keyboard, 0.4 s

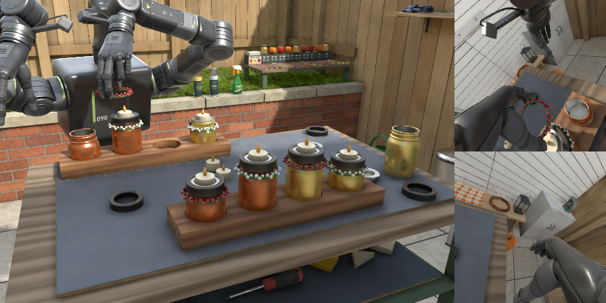R -434 213 776, 0 100 -1, -17 -1 -98, 93, tips 15 -7 124, 21 101 126, 4 101 125, -12 101 122, -27 97 106. L -284 205 965, 1 100 -1, 3 1 100, 86, tips 16 4 124, 24 -97 125, 6 -98 125, -10 -41 60, -22 -40 54. Base. Camera 1290, 0 36 93, 100 0 0

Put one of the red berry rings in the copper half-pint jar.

R> x1 L> a74 f37 s2 e4 x15 thumb -2 0 0
